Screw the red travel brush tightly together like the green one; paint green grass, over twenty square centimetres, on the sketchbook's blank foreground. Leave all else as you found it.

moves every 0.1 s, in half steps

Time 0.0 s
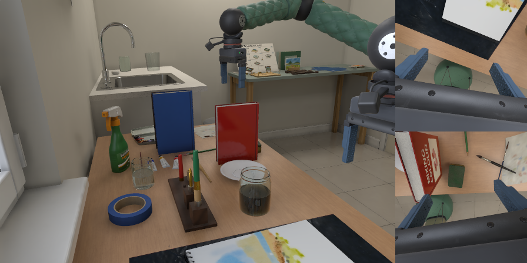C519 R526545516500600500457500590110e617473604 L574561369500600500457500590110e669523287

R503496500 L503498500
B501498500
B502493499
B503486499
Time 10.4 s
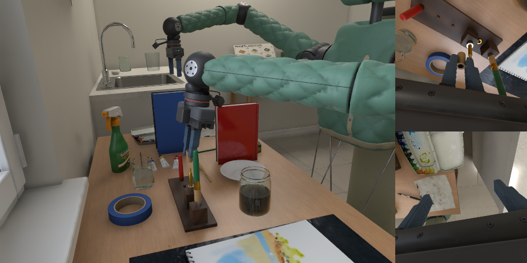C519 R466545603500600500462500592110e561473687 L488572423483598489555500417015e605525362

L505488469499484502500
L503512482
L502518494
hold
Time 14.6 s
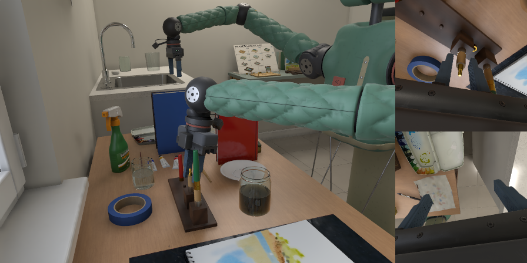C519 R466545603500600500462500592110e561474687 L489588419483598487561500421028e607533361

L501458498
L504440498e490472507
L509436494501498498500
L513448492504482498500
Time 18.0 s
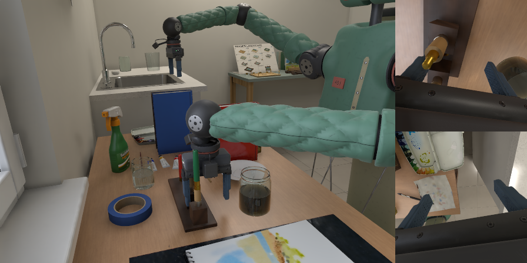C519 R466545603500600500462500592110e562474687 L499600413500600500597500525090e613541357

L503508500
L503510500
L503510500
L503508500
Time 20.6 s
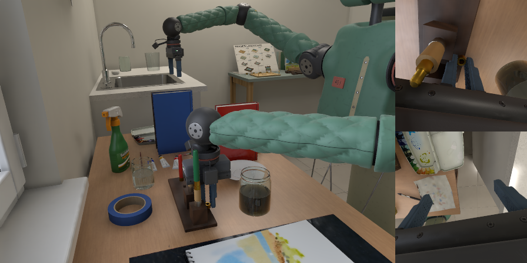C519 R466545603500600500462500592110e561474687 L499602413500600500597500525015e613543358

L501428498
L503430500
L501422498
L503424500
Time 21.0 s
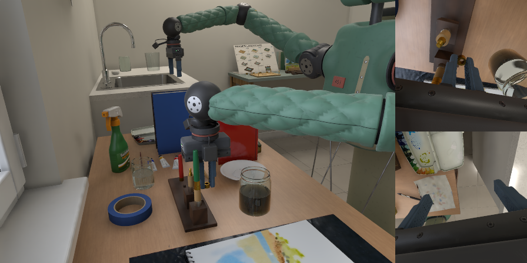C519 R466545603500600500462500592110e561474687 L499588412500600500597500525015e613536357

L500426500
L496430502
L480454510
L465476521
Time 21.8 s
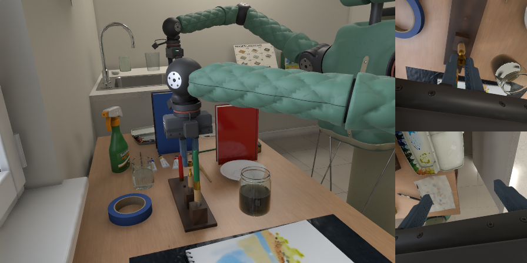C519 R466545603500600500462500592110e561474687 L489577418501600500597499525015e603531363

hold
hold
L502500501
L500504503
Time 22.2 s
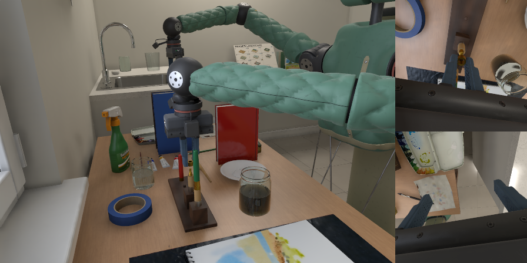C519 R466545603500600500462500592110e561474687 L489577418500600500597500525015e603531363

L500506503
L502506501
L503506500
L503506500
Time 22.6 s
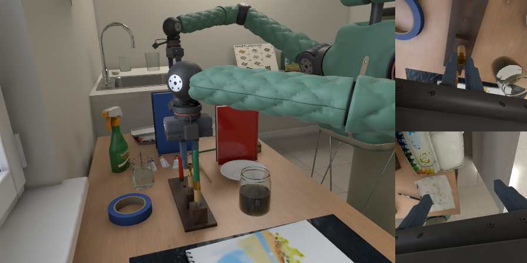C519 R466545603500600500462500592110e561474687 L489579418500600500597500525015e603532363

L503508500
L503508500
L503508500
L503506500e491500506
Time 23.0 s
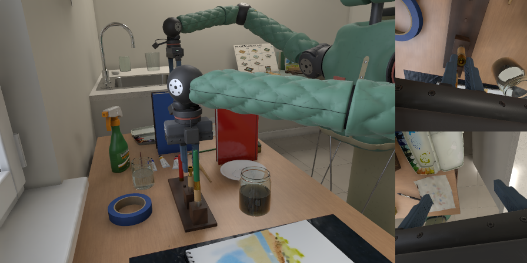C519 R466545603500600500462500592110e561474687 L489581419500600500597500525015e603533363

L501506498e490504507
L501506498e491504506
L503510500e490508507
L503508500e491508506
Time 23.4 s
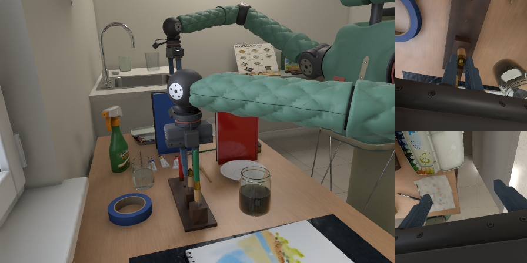C519 R466545603500600500462500592110e562474687 L489583419500600500597500525015e603533363

L503506500e490512507
hold
R503494500
L503500500
hold
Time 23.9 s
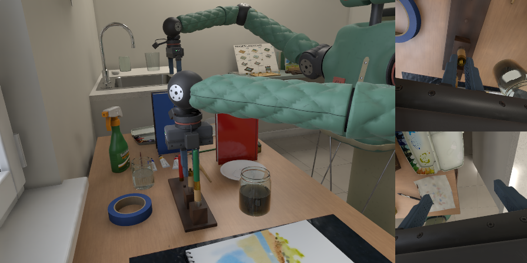C519 R466545603500600500462500592110e562474687 L489584419500600500597500525015e603534363

L503500500500500500513
hold
hold
hold
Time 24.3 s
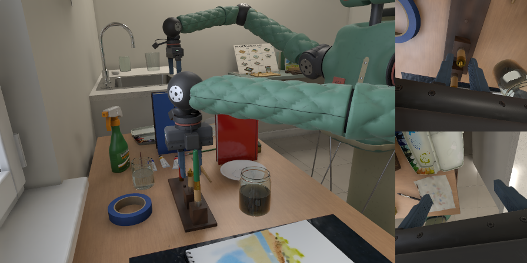C519 R466545603500600500462500592110e562474687 L489585419500600500597500525028e603534363

L503492500
L503468500
L502446501
L496448519
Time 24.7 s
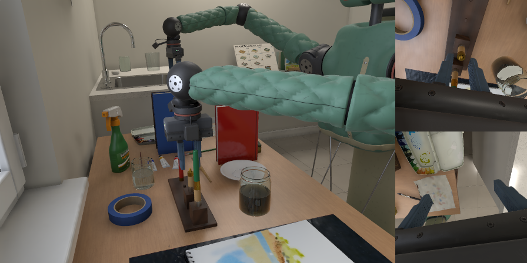C519 R466545603500600500462500592110e562474687 L489578419500600500597500525028e603531363

L491464543
L483482572
L477494594
L473502609
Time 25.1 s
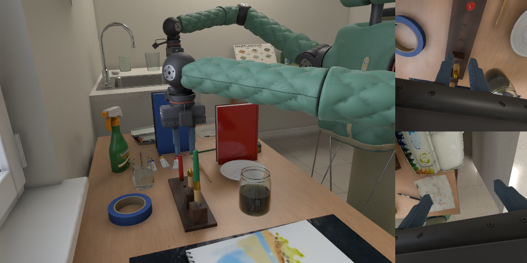C519 R466545603500600500462500592110e562474687 L485575433500600500597500525028e595529369

L474504604
L480506586
L487506562
L495504531
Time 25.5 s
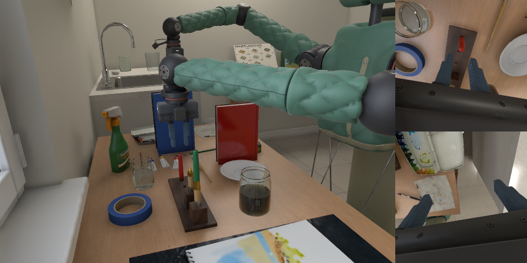C519 R466545603500600500462500592110e562474687 L480577452500600500597500525028e584530379

hold
hold
hold
L502518501
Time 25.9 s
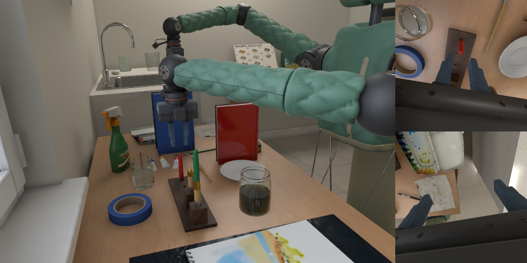C519 R466545603500600500462500592110e562474687 L480577452500600500597500525028e583530379

L500540503
L502556501
L502556497e491526509
L502558497
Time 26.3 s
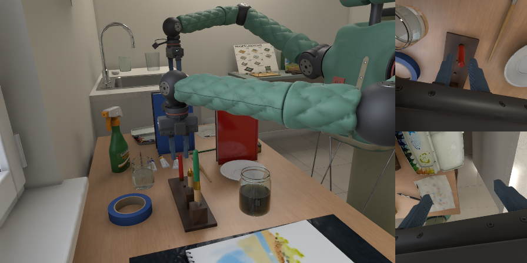C519 R466545603500600500462500592110e562474687 L479589453500600500597500525028e583535380

L503554500
L503550500
L503538500
L503522500
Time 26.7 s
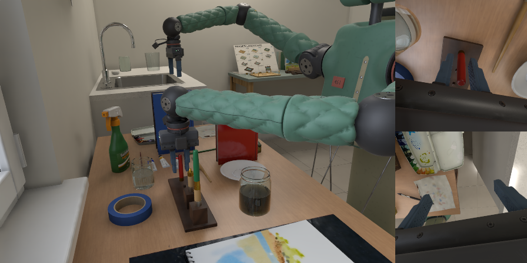C519 R466545603500600500462500592110e562474687 L480599453500600500597500525028e583540380

hold
hold
L503496500500500500472
hold
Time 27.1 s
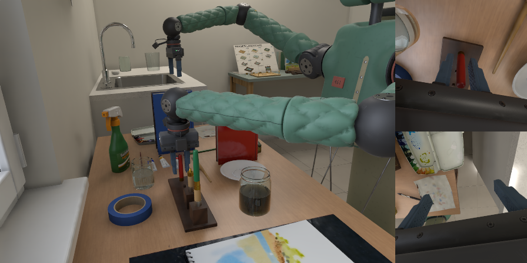C519 R466545603500600500462500592110e562474687 L480599453500600500597500525028e583541380

hold
hold
hold
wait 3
L502472497
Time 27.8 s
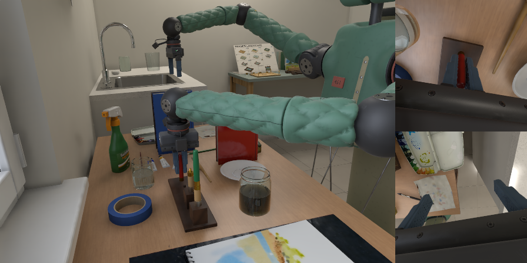C519 R466545603500600500462500592110e562473687 L479599453500600500597500525013e583541380

L505446489500498500500
L511432464500488500500
L519434440500476500500
L522432422500470500500
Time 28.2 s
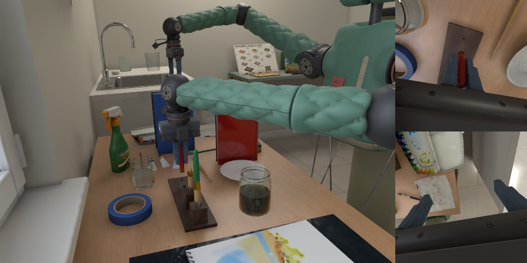C519 R466545603500600500462500592110e562474687 L481588446500600500594500533013e587535376

L525432414500468500500
L525434414500470500500
L524434416500470500500
L521442426501472498500
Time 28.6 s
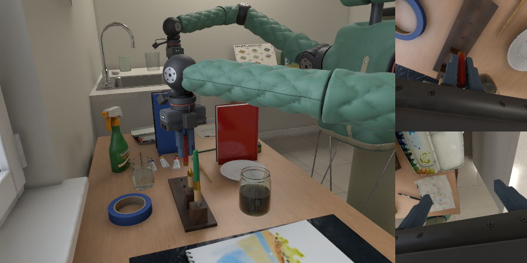C519 R466545603500600500462500592110e562474687 L486574428500600500584500554013e597530368

L517454438500476500500
L512482459500486500500
L508506479500492500500
L504510491
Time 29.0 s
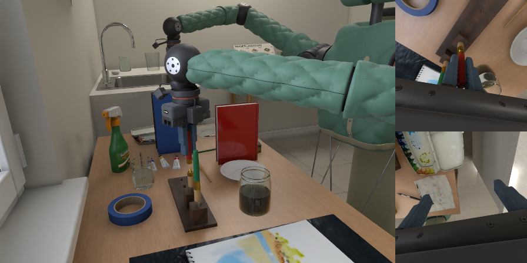C519 R466545603500600500462500592110e562474687 L488570419500600500577500564013e602528364

hold
hold
hold
L503500500
L504504501
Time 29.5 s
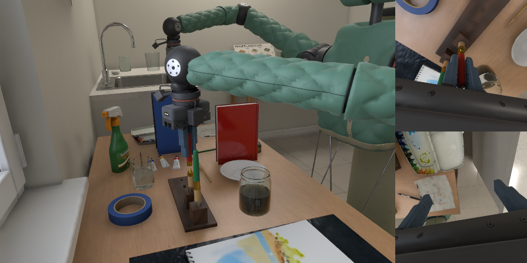C519 R466545603500600500462500592110e562474687 L488570419500600500577500564013e602528364

L504508501
L503508500
L503508500
L503508500
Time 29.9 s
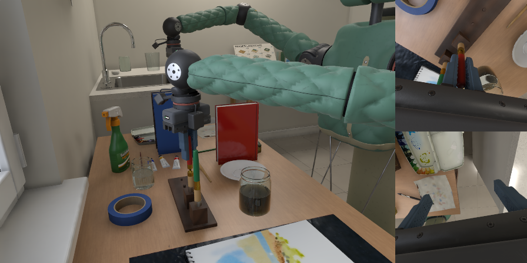C519 R466545603500600500462500592110e562474687 L488573419500600500577500564013e602529364

L503508500
L503508500
L504506498
hold
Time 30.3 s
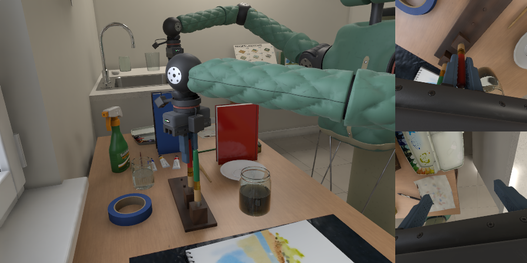C519 R466545603500600500462500592110e562474687 L489575419500600500577500564013e603530364

L503498500
hold
hold
hold
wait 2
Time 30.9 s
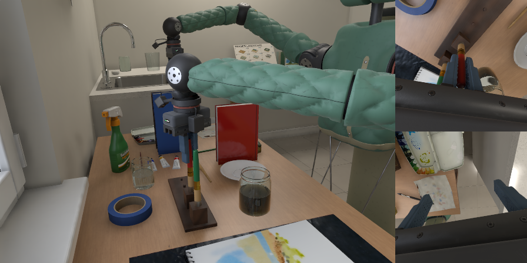C519 R466545603500600500462500592110e561474687 L489575419500600500577500564013e602530364

L503498500500518500500
L503500500500546500500
L503500500500568500500
L503500500500576500500
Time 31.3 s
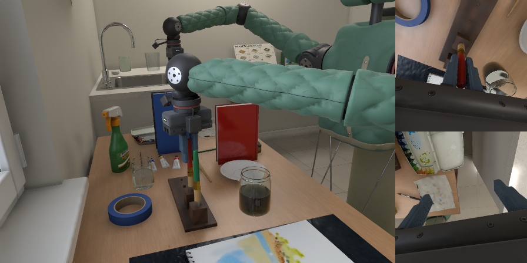C519 R466545603500600500462500592110e562474687 L489575419500600500592500540013e602530364

L503502500500576500500
L501502498500578500500
L501500498500578500500
L501500498500576500500
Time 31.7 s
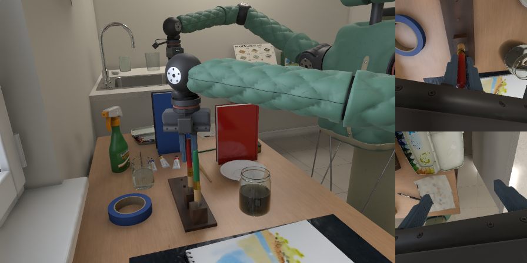C519 R466545603500600500462500592110e561474687 L489575419500600500600500492013e602531364

L503502500502578501500
L503502500502578501500
L503500500502576501500
L503500500500578500500
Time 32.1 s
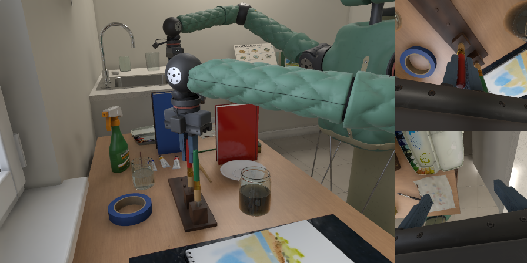C519 R466545603500600500462500592110e561474687 L489575419500600500580500440013e602531364

L502502501500578500500
L502502501502578501500
L503500500502578501500
L503500500502576501500
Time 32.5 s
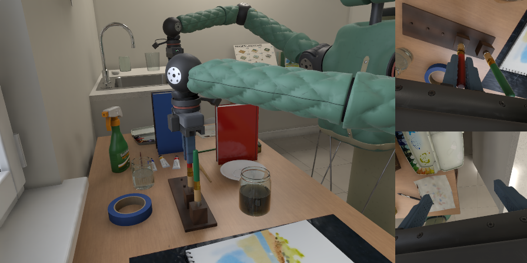C519 R466545603500600500462500592110e561474687 L489575419500600500529500404013e602532364

L502502501502576501500
L502500501502578501500
L502500501502578501500
L503500500502578501500
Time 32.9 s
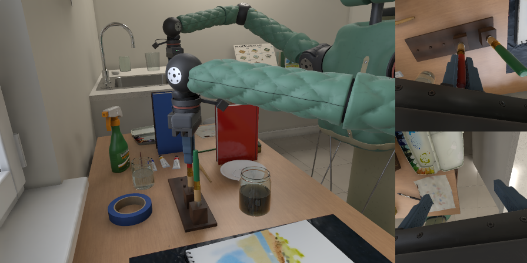C519 R466545603500600500462500592110e561474687 L489575419500600500480500402013e602532364

L502500501502576501500
L502500501500578500500
L502500501500578500500
L502500501502578501500
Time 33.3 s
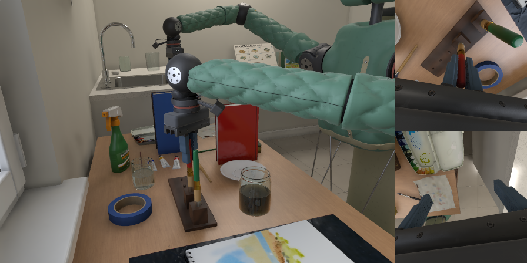C519 R466545603500600500462500592110e561474687 L489575419500600499426500433013e602532364

L503500500503576500500
L503502500503578500500
L502502501502578501500
L502500501502576501500
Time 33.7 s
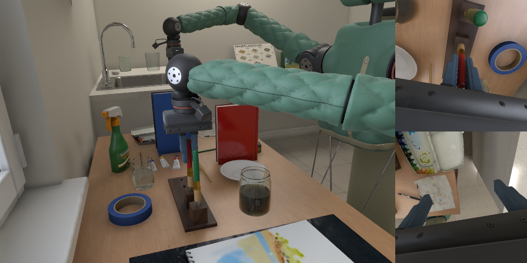C519 R466545603500600500462500592110e561474687 L489575419500600500403500475013e602533364

L502500501500578500500
L502500501501580498500
L503500500503578500500
L503500500502578501500
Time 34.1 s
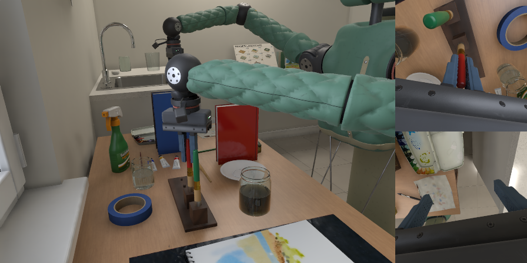C519 R466545603500600500462500592110e561474687 L488575419500600499405501531013e602533364

L504500501502576501500
L503502502500578500500
L502502501501578498500
L503502500501578498500
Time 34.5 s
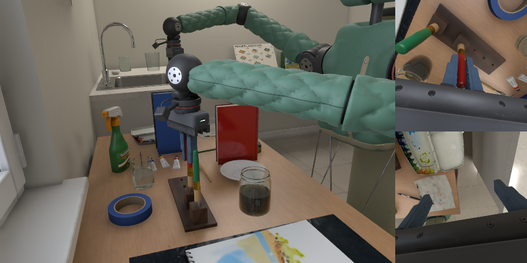C519 R466545603500600500462500592110e561474687 L488575419500600500442500581013e602533364

L503500500503576500500
L503500500502578501500
L503500500500576500500
L504502501500578500500
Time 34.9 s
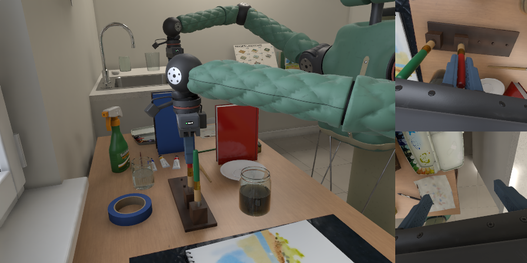C519 R466545603500600500462500592110e561474687 L488575419500600500493500600013e602534364

L503500500500574500500
L503500500500548500500
L503500500501520498500
hold
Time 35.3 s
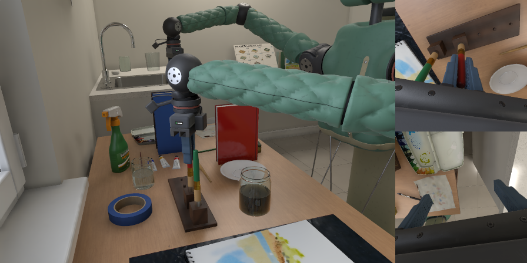C519 R466545603500600500462500592110e561474687 L488575419500600500529500596013e602534364

hold
R513494472495496506460 L503472500500500500500
R521490444489492515460 L503442500
R526486423484488518460 L503412502
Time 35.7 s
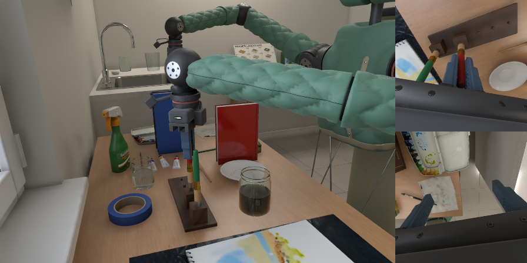C519 R467545599497600498460501592104e562474687 L488572419500600500529500596013e602531364

R529484415483488520460 L504406508500494500500
R531486409483488520473 L504422518500462500500
R530488411483488520500 L505452528500426500500e481470516
R530490411482486519500 L505470534500406500500e487450515
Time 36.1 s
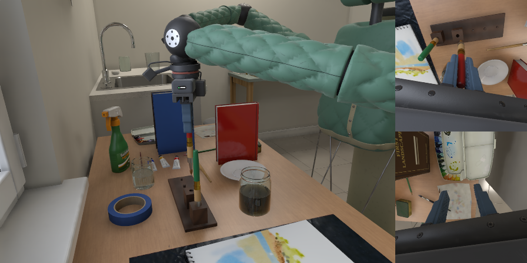C519 R474542580482597484451505587045e562474687 L489555422500600500503500600013e600524366

R532488412480486520500 L505474538502398501500e487452515
R531490416482488522500 L508476540502398501500
R530490413482488522500 L508476543500396500500
R532492412483488520500 L507478542500396500500
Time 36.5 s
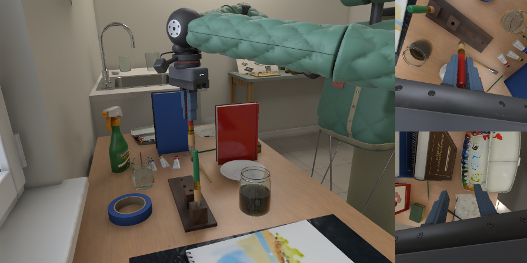C519 R480541561470591470442508581045e561473686 L490550431500600500434500575013e598515368

R530492413483488520500 L505480541500396500500
R530492413483488520500 L507478542502394501500e478482521
R530492413482486519500 L507478542502396501500e480478520
R530492413482486519500 L508476543502396501500
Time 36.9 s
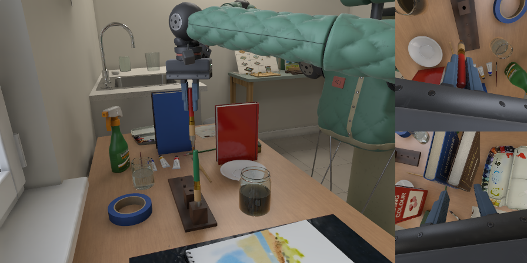C519 R485540543462581457434509574045e558469681 L490546440500600500401500510013e595511371

R530494413482488522500 L508476543500396500500
R530492413482488522500e462482453 L508478540500396500500
R533494413483486520500e456492456 L506478539500396500500
R532494415482486522500e448506455 L505478541502396501500
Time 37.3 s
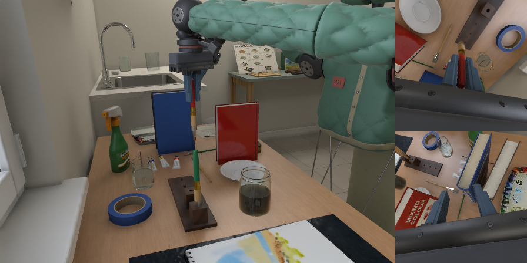C519 R491539525455569443426507567045e552465673 L492542449500600500421500438013e593506375

R532494415481486523500e440526459 L506478544502396501500
R532494415479486522500e431546462 L507478542500396500500
R532498415482488519500 L507476542500396500500
R531500416484488518500 L508476543500394500500e482466529
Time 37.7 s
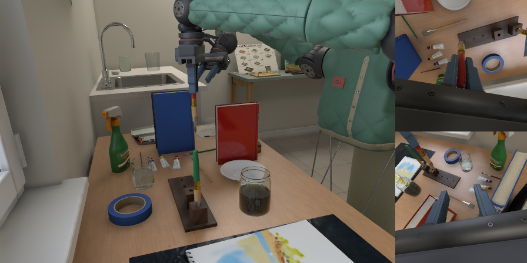C519 R498538507452554431419504559045e540471665 L492538458500600500485500401013e590499379

R527504418485490517500 L508478540500394500500
R519508425487492515500 L508474543502390501500
R503514438490494510500 L507476545502390501500
R491514454 L508476543501392498500
